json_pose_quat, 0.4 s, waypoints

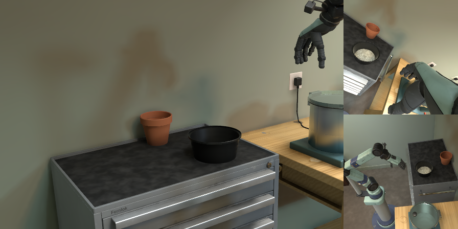R 351 -61 344, 0 0 -100, 100 0 0, 84, tips 15 -3 124, 21 95 125, 4 97 125, -13 97 122, -28 98 106. Camera -664 844 571, 88 -38 -28, -41 -91 -4
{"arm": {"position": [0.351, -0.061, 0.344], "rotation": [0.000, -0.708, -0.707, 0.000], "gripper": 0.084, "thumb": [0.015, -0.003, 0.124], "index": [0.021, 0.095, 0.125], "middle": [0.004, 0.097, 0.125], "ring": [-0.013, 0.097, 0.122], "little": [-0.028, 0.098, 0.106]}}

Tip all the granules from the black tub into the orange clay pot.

{"arm": {"position": [0.409, -0.010, 0.326], "rotation": [-0.003, -0.704, -0.710, -0.004], "gripper": 0.051, "thumb": [0.015, 0.016, 0.125], "index": [0.021, 0.079, 0.126], "middle": [0.004, 0.079, 0.125], "ring": [-0.012, 0.080, 0.122], "little": [-0.027, 0.080, 0.109]}}
